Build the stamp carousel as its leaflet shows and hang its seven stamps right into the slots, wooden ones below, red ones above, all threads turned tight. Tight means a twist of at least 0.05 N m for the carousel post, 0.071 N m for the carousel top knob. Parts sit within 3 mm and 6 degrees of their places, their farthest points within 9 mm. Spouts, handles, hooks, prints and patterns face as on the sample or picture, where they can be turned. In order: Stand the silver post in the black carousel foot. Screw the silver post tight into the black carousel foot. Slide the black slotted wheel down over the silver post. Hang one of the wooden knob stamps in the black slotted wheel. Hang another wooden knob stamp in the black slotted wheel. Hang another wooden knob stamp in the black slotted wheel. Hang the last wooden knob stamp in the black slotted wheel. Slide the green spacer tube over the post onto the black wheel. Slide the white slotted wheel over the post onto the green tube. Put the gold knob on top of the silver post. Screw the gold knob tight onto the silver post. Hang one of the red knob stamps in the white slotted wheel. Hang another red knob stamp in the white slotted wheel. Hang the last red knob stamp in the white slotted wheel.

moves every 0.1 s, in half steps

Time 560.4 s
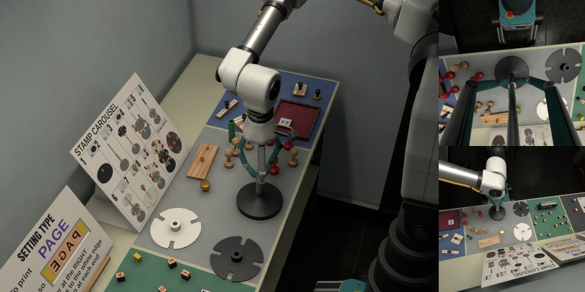C545 R515759486501600500416501446014t500487699i512507699m488507699e552655559

hold
R500498498
R501500498
R501502498
R501504498
R501504498
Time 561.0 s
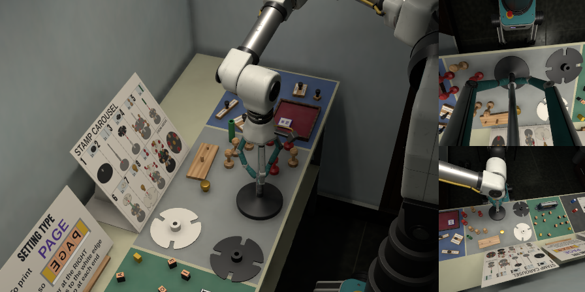C545 R515760486501600500416501446014t500487699i512507699m488506699e552655559

hold
hold
R499500496500526500500
R501500498500558500500
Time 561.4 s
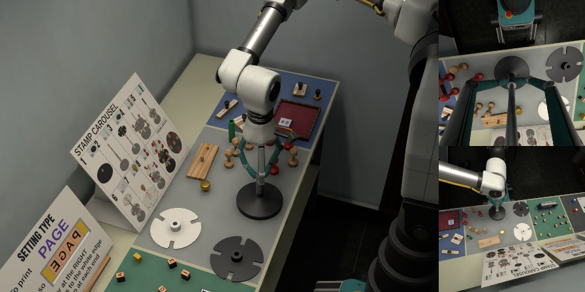C545 R515760486501600500415501448014t500486699i512506699m488506699e552656559

R501500498500596500500e508506506
R501500498500622500500
R501500498500640500500
R501500498502648500500
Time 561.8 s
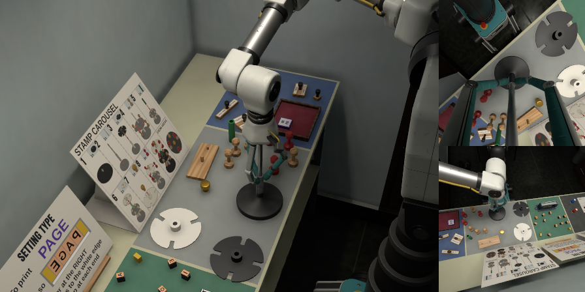C545 R515760486501600500401501513014t500487698i512506699m488506699e552657560

R501500498502652500500e505512503
R501500498502654500500
R501500498500654500500
R501500498500654500500
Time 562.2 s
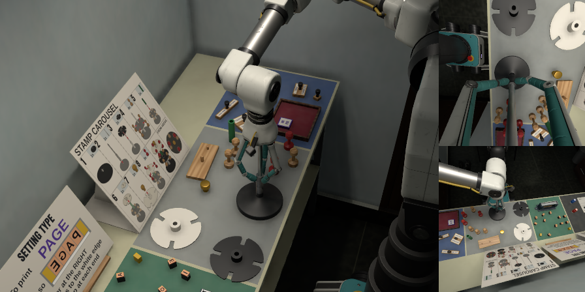C545 R515760486501600500434501575014t500487698i512507699m488507699e553659560

R501500498500654500500e507514503
R501498498502654500500
R501500498502656500500
R501500498502656500500
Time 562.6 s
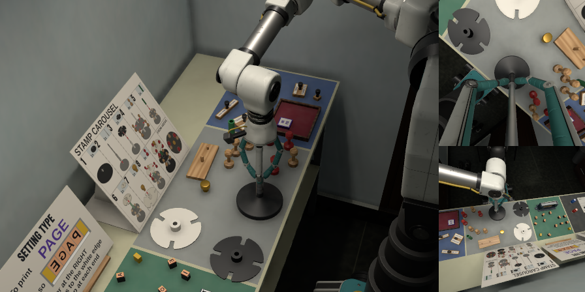C545 R515760486501600500521500598014t500487698i512506699m488507699e554661561

R501500498502654500500
R501500498500654500500i487493495m512492495e509518504
R501500498500654500500
R501498498500654500500
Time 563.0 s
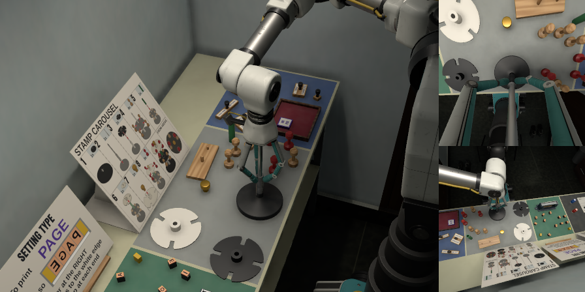C545 R515760486500600499586500550014t500487698i512506699m488506699e554664561

R501498498502654500500e507516504
R501500498502654500500
R501500498502654500500
R501500498502654500500e509518504
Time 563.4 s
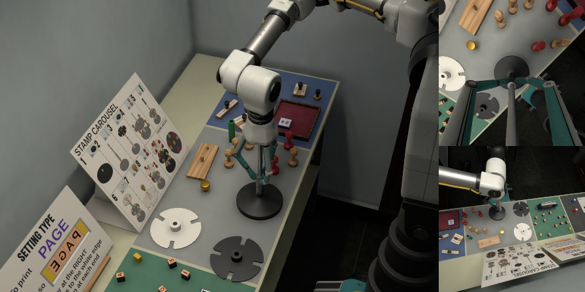C545 R515760486500600500595499470014t500486699i512506699m488506699e555667562

R501500498500654500500
R501500498500652500500
R501500498500636500500e509516504
R501498498500614500500
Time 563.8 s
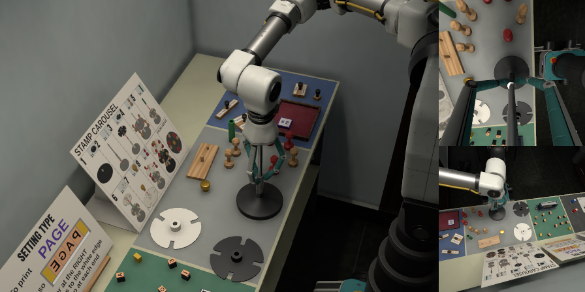C545 R515760486500600500547500412014t500486698i512506699m488506699e556670562

R501498498502576500500
hold
hold
R501500498500506500500
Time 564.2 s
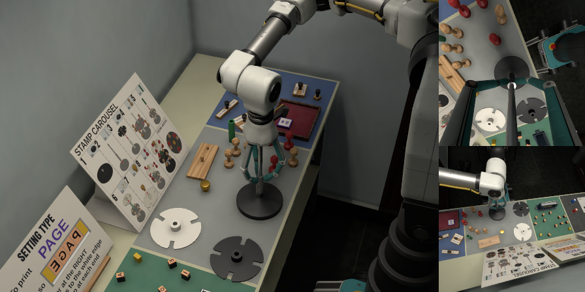C545 R515760486500600500523500403014t500486698i512506699m488506699e556670562

hold
hold
Rt500507498i491495497m509494497
R501500498500498500500t500502499i497498499m503498499
Rt500499500i501500500m499500500
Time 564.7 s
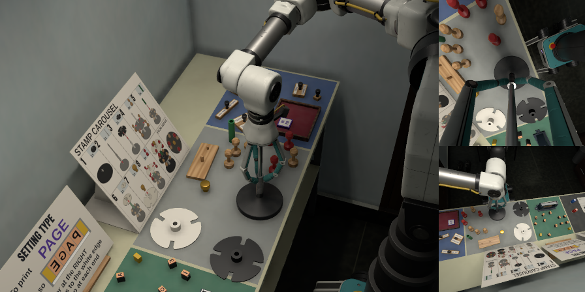C545 R515760486500600500523500403015t500486699i512506699m487506699e556670562

R500500498500494500500t500499500i501501500m499501500
R500500498500474500500t500499500i502501500m499501500
R500498498500444500500t500499500
R501498496500408500500
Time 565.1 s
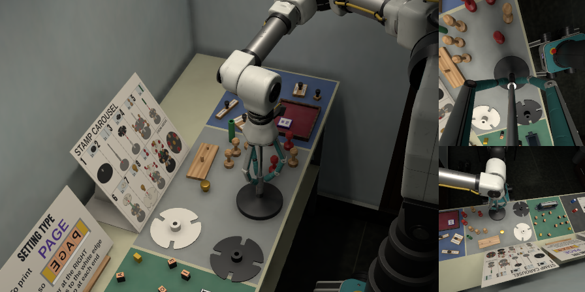C545 R515760486501600500539500408019t500484699i514508699m486507699e556670562

R501498496500378500500e499482502
R501498496500360500500i501501500m499501500
R500496498500352500500t500499500
R501498498500348500500
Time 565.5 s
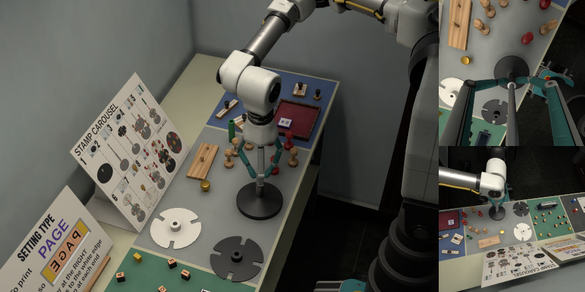C545 R515760486501600500586499449021t500483699i515508699m485508699e555668561

R501498498500346500500e499480502
R501498498500346500500t500499500m499501500
R500498498500346500500i501501500
R500498498500346500500t500499501i501501501e501482504
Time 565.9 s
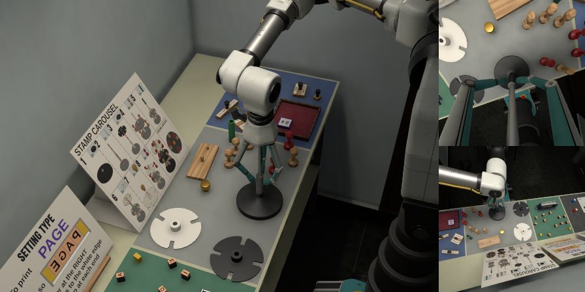C545 R515760486501600500592499539023t500482699i516509699m484509699e554665561

R501498498498346500500
R501498498498346500500
R501498498498346500500e500480500
R501498498500346500500
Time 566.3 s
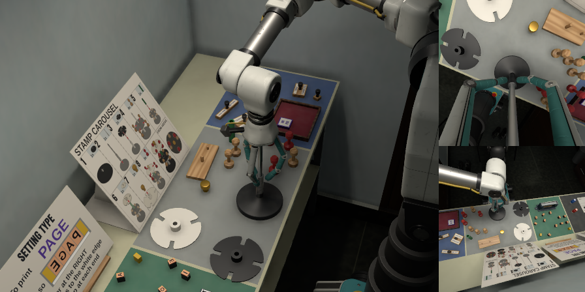C545 R515761486501600500534500594024t500481700i516509700m484509699e554663561

R500498498500346500500
R500496498500346500500
R501498498500346500500
R501498498500346500500e500486502
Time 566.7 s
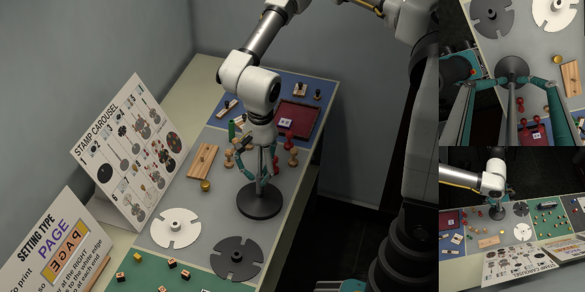C545 R515760486501600500453500588024t500481700i516509700m484509699e553660560

R501498498500346500500
R500498498500346500500
R501498498500346500500e500482502
R501498498500346500500
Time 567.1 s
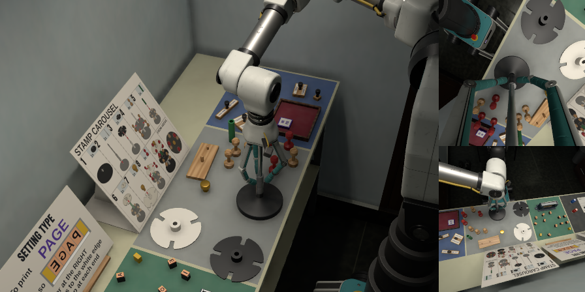C545 R515761486500600500403500525024t500481700i516509700m484509699e552658560

R501498498500348500500
R500498498500364500500
R501498498500386500500
R500498498500424500500
